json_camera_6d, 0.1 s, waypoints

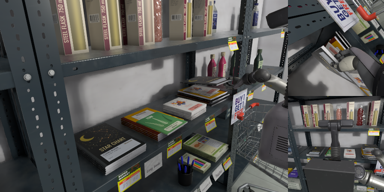R 493 -100 1192, -60 -45 67, -10 86 49, 5, tips 13 39 103, 18 55 105, 3 57 104, -10 56 101. Base. Camera 459, -5 -95 -32
{"arm": {"position": [0.493, -0.100, 1.192], "rotation": [0.795, -0.232, 0.560, -0.095, 0.865, 0.493], "gripper": 0.005, "thumb": [0.013, 0.039, 0.103], "index": [0.018, 0.055, 0.105], "middle": [0.003, 0.057, 0.104], "ring": [-0.010, 0.056, 0.101]}, "base": [0.000, 0.000, 0.000]}

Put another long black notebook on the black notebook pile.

{"arm": {"position": [0.494, -0.100, 1.193], "rotation": [0.795, -0.231, 0.560, -0.099, 0.862, 0.497], "gripper": 0.000, "thumb": [0.017, 0.067, 0.084], "index": [0.017, 0.035, 0.097], "middle": [0.004, 0.048, 0.101], "ring": [-0.011, 0.054, 0.101]}, "base": [-0.003, 0.022, 0.000]}
